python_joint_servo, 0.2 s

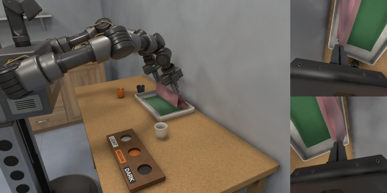R joints 106 0 -123 53 -59 17 51, 737 -95 120, 34 4 -94, 93 12 34, 2. L joints 109 5 -122 66 -62 11 71, 707 128 121, 34 5 -94, -93 -13 -34, 2. Torso joints 644. Base. Camera 336 -1006 526, 22 89 -40, 96 -27 -6
right.servo_j([1.855, -0.001, -2.146, 0.919, -1.023, 0.305, 0.898])
right.gripper.move(0.002)
left.servo_j([1.908, 0.085, -2.135, 1.150, -1.084, 0.190, 1.246])
left.gripper.move(0.002)
torso.move(0.644)
base.move(0.000, 0.000, 0.000)

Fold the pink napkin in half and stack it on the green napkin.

right.servo_j([1.839, 0.088, -2.091, 1.148, -1.017, 0.154, 0.997])
right.gripper.move(0.004)
left.servo_j([1.880, 0.136, -2.102, 1.326, -1.082, 0.074, 1.349])
left.gripper.move(0.005)
base.move(0.000, 0.000, -0.001)
